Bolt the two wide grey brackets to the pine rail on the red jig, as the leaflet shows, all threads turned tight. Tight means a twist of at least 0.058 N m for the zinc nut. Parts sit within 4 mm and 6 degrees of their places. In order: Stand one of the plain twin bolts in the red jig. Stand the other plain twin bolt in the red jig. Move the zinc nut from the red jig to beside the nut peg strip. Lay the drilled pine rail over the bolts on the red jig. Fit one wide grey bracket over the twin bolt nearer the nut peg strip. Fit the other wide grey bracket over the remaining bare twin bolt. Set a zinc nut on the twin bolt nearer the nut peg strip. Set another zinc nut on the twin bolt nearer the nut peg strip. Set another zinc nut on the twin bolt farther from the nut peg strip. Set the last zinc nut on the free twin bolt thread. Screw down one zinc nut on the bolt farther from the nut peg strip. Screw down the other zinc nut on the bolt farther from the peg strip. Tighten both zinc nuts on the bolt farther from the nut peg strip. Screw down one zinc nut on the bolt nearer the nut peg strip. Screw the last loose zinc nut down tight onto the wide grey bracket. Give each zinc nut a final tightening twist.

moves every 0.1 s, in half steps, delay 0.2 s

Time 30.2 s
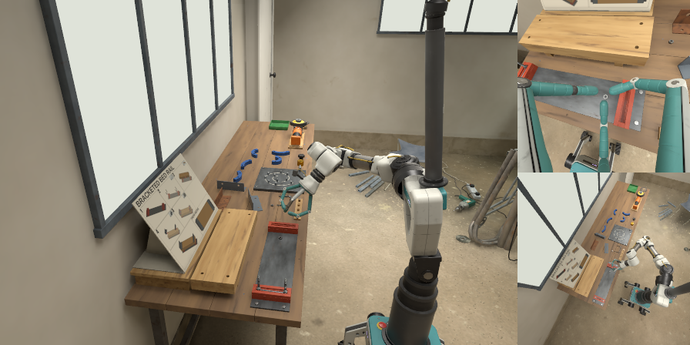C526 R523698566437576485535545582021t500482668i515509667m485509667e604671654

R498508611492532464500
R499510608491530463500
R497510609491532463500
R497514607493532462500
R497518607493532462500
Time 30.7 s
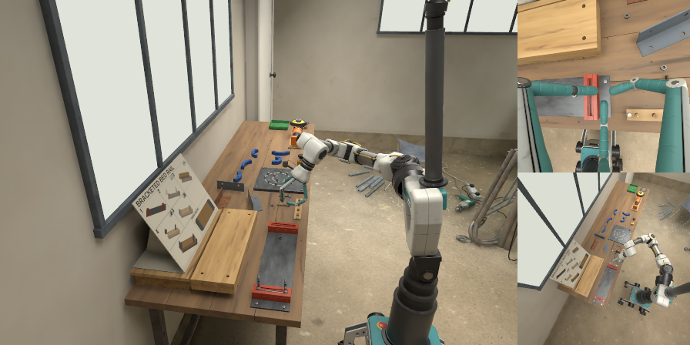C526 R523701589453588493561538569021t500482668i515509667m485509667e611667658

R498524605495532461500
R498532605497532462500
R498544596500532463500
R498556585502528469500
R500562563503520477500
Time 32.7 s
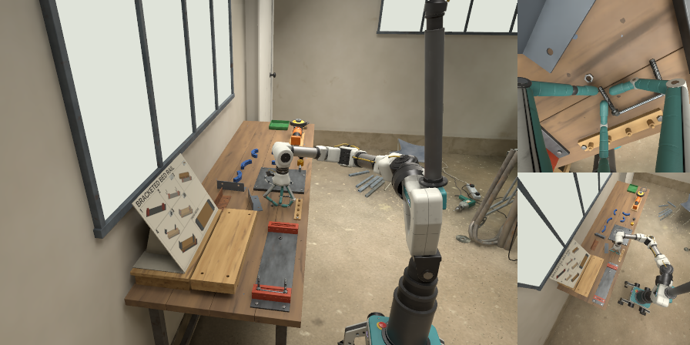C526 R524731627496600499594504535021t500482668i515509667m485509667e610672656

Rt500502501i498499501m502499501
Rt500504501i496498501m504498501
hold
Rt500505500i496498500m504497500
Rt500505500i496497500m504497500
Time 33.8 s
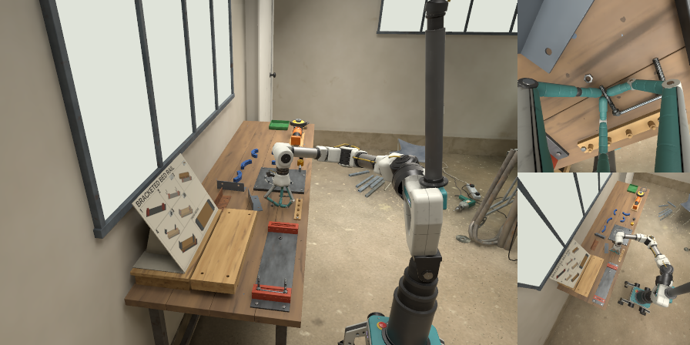C526 R524731627496600499594504535008t500489667i511506667m493503667e610672656

Rt500506497i492496496m507497496
Rt500512493i485492491m514493491
Rt500516489i480488486m519490486
Rt500513491i481489488m518492488
Ri481489489m518492488
hold
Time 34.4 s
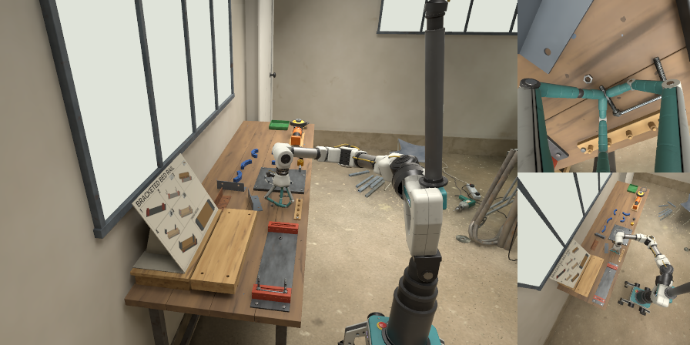C526 R524732627496600499594504535001t500494664i510505665m496500665e610672656

hold
Rt500510494i483491491m516493491
Rt500502498i491496496m506499496
Rt500492502i501501501m494506501
Rt500489504i505504503m489508503
Rt500489504i506504503m489509503
Rt500492504i506504503m490508503
Rt500494503i505503503
Rt500495503m495504503
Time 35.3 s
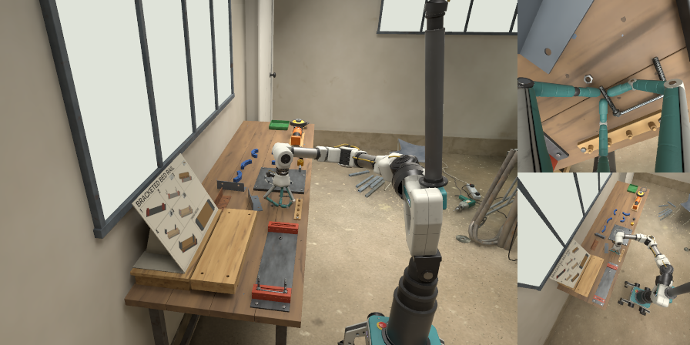C526 R524732627496600499594504535018t500484666i513508666m486508666e610672656

Ri504502502
Rt500501500i499499500m500499500
Rt500504498i495497498m505497498
Rt500508496i491495496m508495496
Ri492495496m509495496
Rt500504499i495497498m505497499
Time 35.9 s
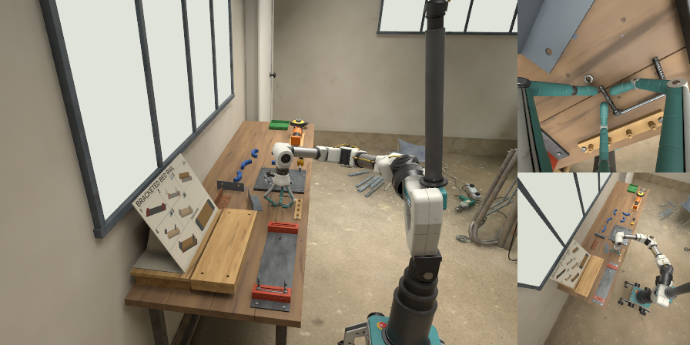C526 R524732627496600499594504535019t500485666i513507666m485509666e610672656

R504484498t500498503i502501503m497502503
R502460499t500496504i503502503m495503504
R501430497
R503408497t500496501i503502501
R503424497i503502500
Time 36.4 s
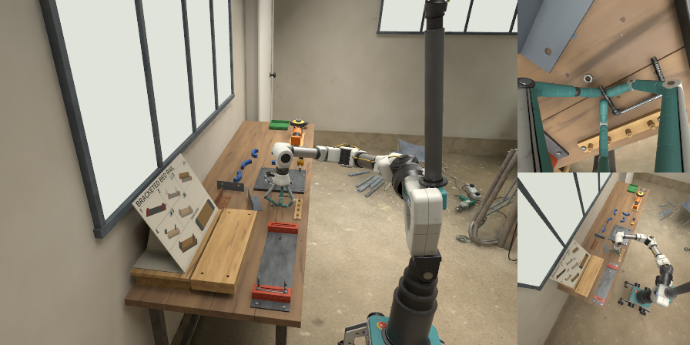C526 R525729627496600499594504535015t500486667i512507667m486508667e610671656

R503462497500498500500
Ri501501500
hold
hold
R500520500
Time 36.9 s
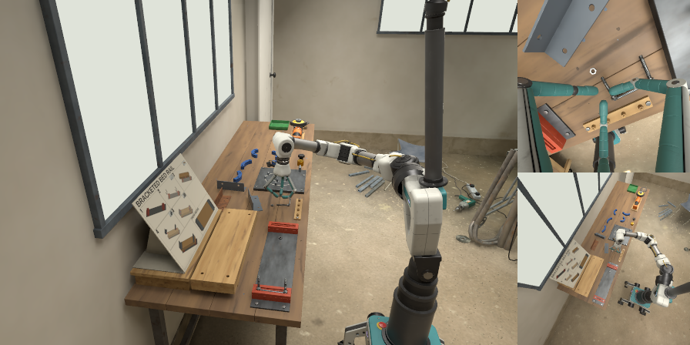C526 R525718627496600499593504536021t500483668i515509667m485508667e609668656

R499544503
R499560503
R499560503
R500546500
R502536499
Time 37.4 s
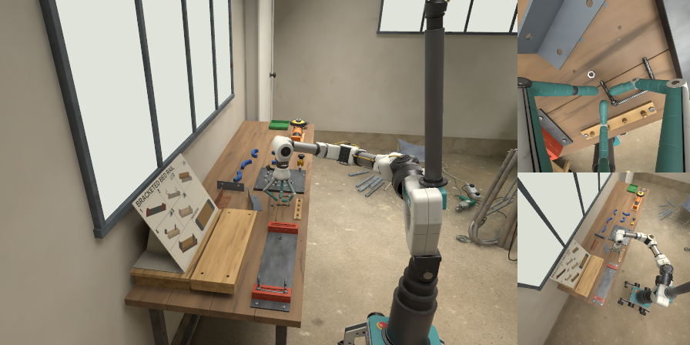C526 R524726627497600499593504536021t500483668i515509667m485508667e610671656

R501518497
Rm500501500
hold
Rm499501501
Rt500499501i501500501
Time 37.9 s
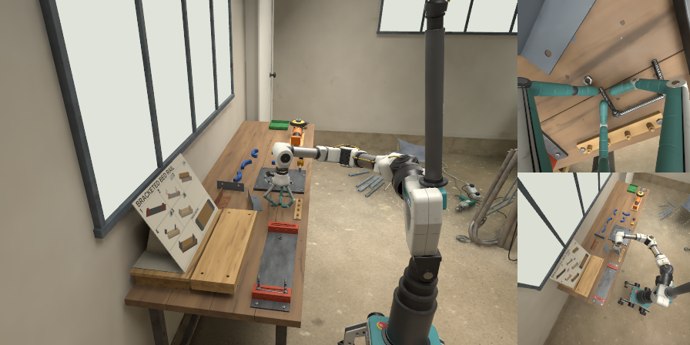C526 R524731628496600499593504536021t500483667i515509667m485508667e610672656

Rt500502501i498498501m502499501
Rt500504501i496497501m504498501
hold
Rt500504500i496498500m504498500
Rt500504500i496498500m504498500
Rt500504500i500500501m504498500
Rt500499501m504498501
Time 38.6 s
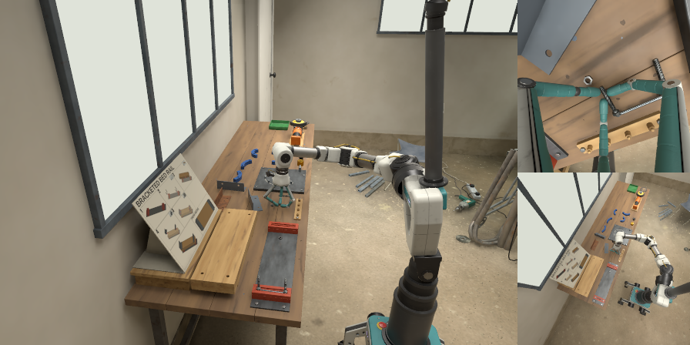C526 R524731628496600499593504536011t500488667i511506667m489506667e610672656

Ri501500500m504498500
Rm505498500
hold
Rm505498501
Rt500502499i496499498m503499498
Rt500508495i488494494m510495493
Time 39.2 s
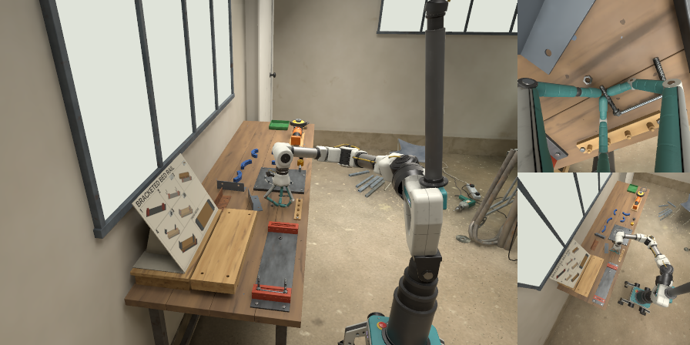C526 R524731627496600499593504536007t500489667i512506667m494502667e610672656

Rt500515491i481490489m516492488
Rt500514491i480490488m518492488
R501500497t500513492i481490488m519492488
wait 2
R501492497i481490489
R501484497
R501470497
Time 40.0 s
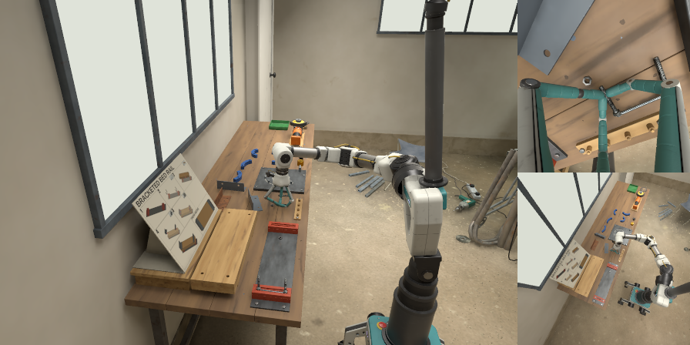C526 R524732628496600499593504536001t500494664i510505665m496500665e610672656

R501464497
R501470497
R501482497
hold
hold
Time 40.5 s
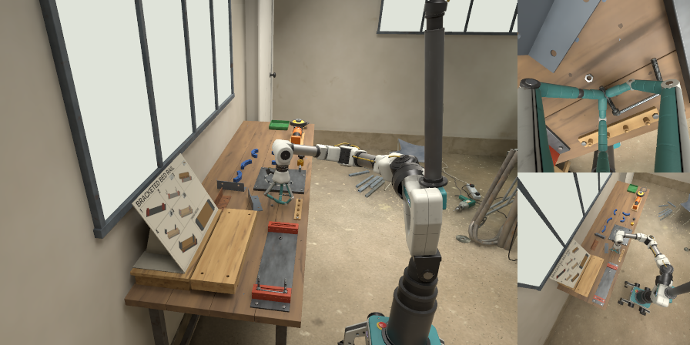C526 R524727628496600499593504536001t500494664i510505665m496500665e610671656

R501496497500500500500
hold
hold
R503466497
R504432494498496501500
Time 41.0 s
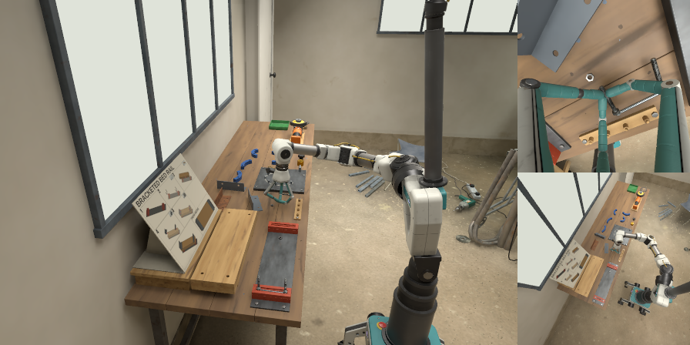C526 R524727628496600499593504536001t500494664i510505665m496500665e610671656

R505398485494490502500
R507384475488484503500
R508386462481474506500e495462504
R510398451474464511500e508464508
R514422440470454517500
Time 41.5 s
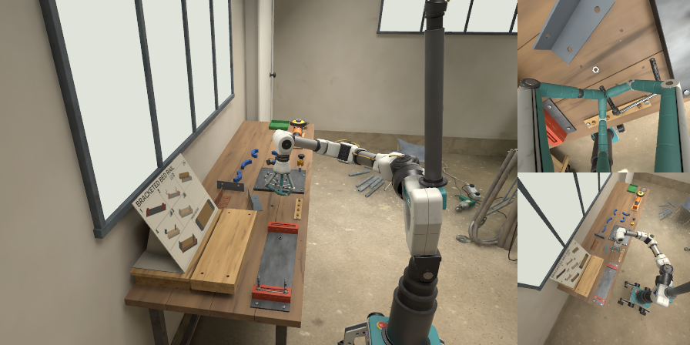C526 R524710625495600494591507541001t500494664i510505665m496500665e608665657

R517444430465448521500
R516464424465444525500
R518476423462444529500
R517480421464444532500
R517482421463448537500
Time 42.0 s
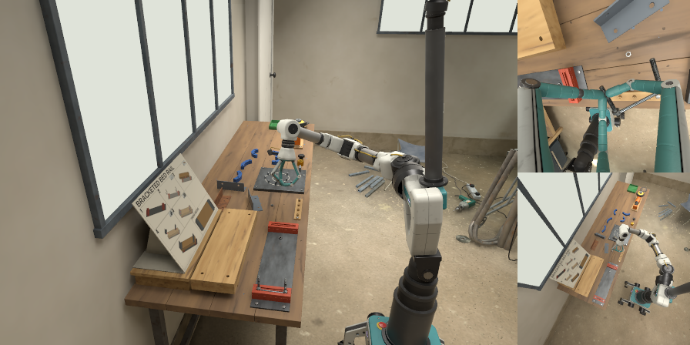C526 R527696609488594467568531566001t500494664i510505665m496500665e613664659

R517484420465450540500
R517486420464452545500e540548503
R517486420465454547500e539550501
R517488420467456550500
R516490418467460552500
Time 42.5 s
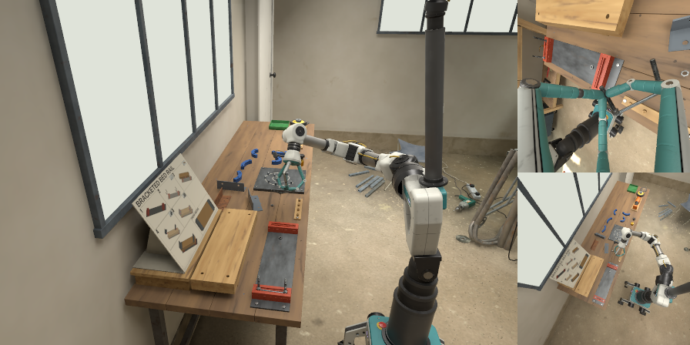C526 R530691590482576438525564572001t500494664i510505665m496500665e621673660

R518494417469462556500
R518506417468466559500
R517522420470470558500
R514550429474476552500
R511572443479482543500
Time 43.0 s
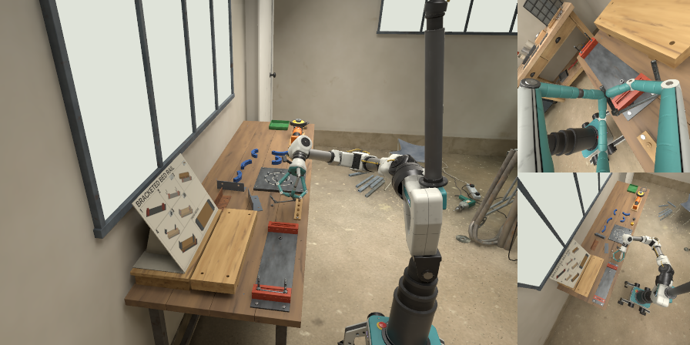C526 R533689571478550416475580555001t500494664i509505665m496500665e630686658

R508578462486490529500
R504568479
R503542490
hold
R501504497
